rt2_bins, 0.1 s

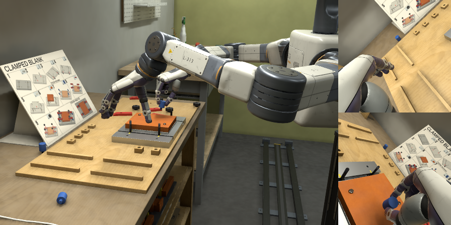R 543 -164 120, 26 11 -96, 88 39 28, 7, tips 16 32 124, 17 63 125, 7 45 63, -10 42 56, -22 42 51. L 623 206 177, 1 0 -100, -94 34 -1, 96, tips 15 13 123, 21 -106 124, 4 -107 125, -13 -107 122, -28 -105 102. Base. Camera 493 1222 494, 2 -96 -29, -100 -3 3

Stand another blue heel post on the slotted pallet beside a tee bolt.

0 120 112 127 129 124 128 255 128 128 128 128 128 128 128 128 128 128 128 128 128 128 128 128 128 128 128 128 128 0 128 128 128 128 128 128 128 128 128 128 128 128 128 128 128 128 128 128
